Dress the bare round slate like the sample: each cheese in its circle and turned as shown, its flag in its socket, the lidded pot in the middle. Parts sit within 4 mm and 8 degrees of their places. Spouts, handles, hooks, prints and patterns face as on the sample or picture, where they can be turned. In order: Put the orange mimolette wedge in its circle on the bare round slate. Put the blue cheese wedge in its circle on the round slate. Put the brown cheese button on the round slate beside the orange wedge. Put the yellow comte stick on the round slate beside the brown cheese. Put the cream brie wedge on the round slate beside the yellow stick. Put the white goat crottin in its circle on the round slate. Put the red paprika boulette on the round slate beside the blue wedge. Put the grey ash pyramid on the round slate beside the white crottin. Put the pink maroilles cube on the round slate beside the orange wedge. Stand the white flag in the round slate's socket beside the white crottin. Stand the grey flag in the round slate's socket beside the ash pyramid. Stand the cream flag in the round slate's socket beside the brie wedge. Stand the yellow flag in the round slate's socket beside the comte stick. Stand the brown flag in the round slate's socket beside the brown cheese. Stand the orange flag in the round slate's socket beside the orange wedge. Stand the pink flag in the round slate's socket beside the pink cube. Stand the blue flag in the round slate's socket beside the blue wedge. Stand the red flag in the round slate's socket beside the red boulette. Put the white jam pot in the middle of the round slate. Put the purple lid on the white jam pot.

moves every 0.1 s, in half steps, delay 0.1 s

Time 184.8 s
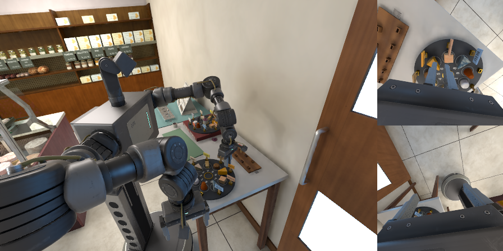C530 R485632319500600500405500470110e440545281 L538669428500600500426500432017e523574481

L568498617500518500500
L572500621500516500500
L572500619500516500500
L570500619500514500500
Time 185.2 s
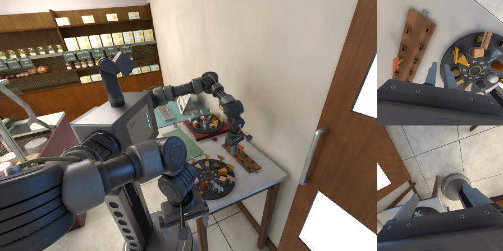C530 R485632318500600500405500470110e439545281 L552669451500600500419500442017e522572498

L568502617502512498500
L563512606502508498500e496522536
L556524592500506500500e501538522
L536534559500504500500e503544512
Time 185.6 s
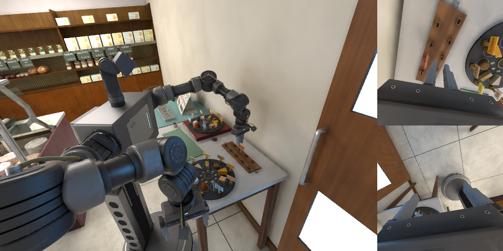C530 R485632318500600500405500470110e440545281 L566670474500600500414500449017e521574507

L516536527e502536506
L502530504
L498520500
L498508498
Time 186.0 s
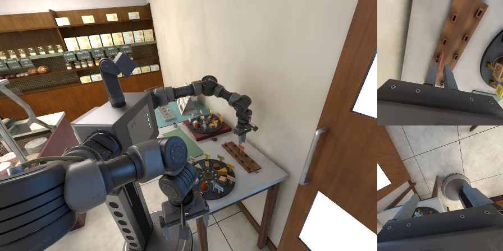C530 R485632319500600500405500470110e439545281 L571677482500600500413500450017e521581509

L500508500
hold
hold
hold
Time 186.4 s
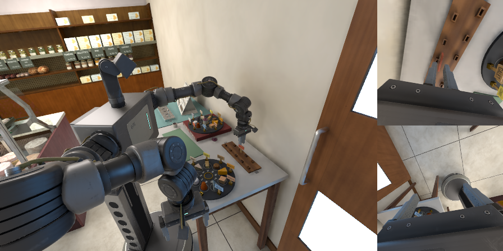C530 R485632318500600500405500470110e439545281 L571678482500600500413500450017e521583508

hold
hold
hold
L498506500
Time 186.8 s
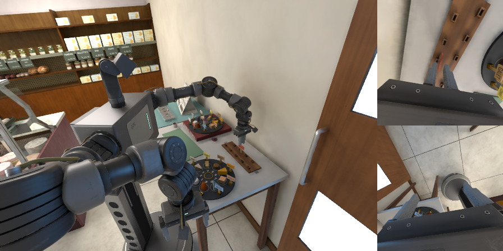C530 R485632318500600500405500470110e439545281 L571678482500600500413500450017e521582508

L498516498
L498528498
L500536498
L498534500
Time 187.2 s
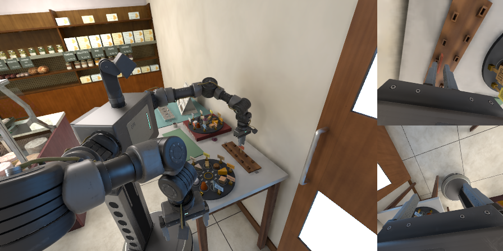C530 R485632318500600500405500470110e439545281 L571681482500600500413500450017e521584508

L500524500
L500512500
hold
hold
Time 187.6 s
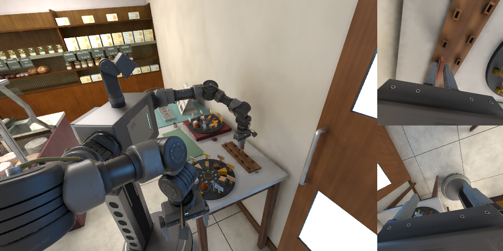C530 R485632318500600500405500470110e439545281 L571686482500600500413500450017e522588507

hold
L500500500500502500493
hold
hold
hold
